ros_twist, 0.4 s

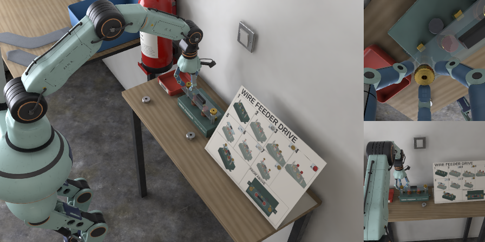R 594 4 121, 0 -1 -100, -92 -39 1, 32, tips 0 -24 147, 21 12 147, -21 12 146. Base. Camera -75 -1178 1361, 32 60 -73, 88 -47 1

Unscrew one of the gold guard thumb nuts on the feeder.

twist: {linear: {x: 0.000, y: 0.000, z: 0.000}, angular: {x: 0.00, y: 0.00, z: 0.24}}
gripper: {position: 0.008}
thumb: {thumb_x: 0.000, thumb_y: 0.010, thumb_z: 0.000}
index: {index_x: -0.011, index_y: -0.006, index_z: 0.000}
middle: {middle_x: 0.012, middle_y: -0.009, middle_z: 0.000}
cmd_vel: {linear: {x: 0.000, y: 0.000}, angular: {z: 0.000}}
